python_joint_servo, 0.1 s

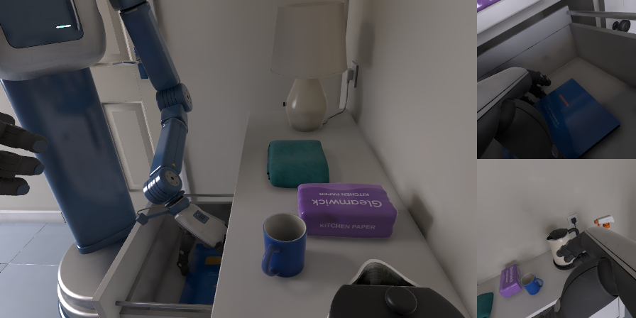R joints 31 49 -26 114 -105 52 -132, 714 -155 1150, -5 79 -61, 100 9 4, 136, tips 21 -16 175, 30 148 177, 6 149 178, -18 150 173, -40 147 146. L joints 3 14 -38 87 -26 -60 88, 624 112 598, 16 -16 -97, -83 -55 -5, 136, tips 23 4 175, 34 -179 161, 5 -157 180, -31 -149 173, -49 -165 132. Torso joints 489. Camera 1152 -142 1281, -70 52 -49, 63 77 -8
right.servo_j([0.540, 0.853, -0.455, 1.987, -1.834, 0.908, -2.296])
right.gripper.move(0.136)
right.move_thumb(0.021, -0.016, 0.175)
right.move_index(0.030, 0.148, 0.177)
right.move_middle(0.006, 0.149, 0.178)
right.move_ring(-0.018, 0.150, 0.173)
right.move_little(-0.040, 0.147, 0.146)
left.servo_j([0.057, 0.244, -0.672, 1.518, -0.445, -1.051, 1.536])
left.gripper.move(0.136)
left.move_thumb(0.023, 0.004, 0.175)
left.move_index(0.034, -0.179, 0.161)
left.move_middle(0.005, -0.157, 0.180)
left.move_ring(-0.031, -0.149, 0.173)
left.move_little(-0.049, -0.165, 0.132)
torso.move(0.489)

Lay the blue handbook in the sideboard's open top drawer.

right.move_thumb(0.021, -0.015, 0.175)
left.servo_j([0.054, 0.246, -0.671, 1.521, -0.447, -1.049, 1.539])
left.gripper.move(0.135)
left.move_thumb(0.022, -0.005, 0.176)
left.move_index(0.033, -0.179, 0.161)
left.move_middle(0.006, -0.158, 0.178)
left.move_ring(-0.033, -0.153, 0.171)
left.move_little(-0.049, -0.167, 0.130)
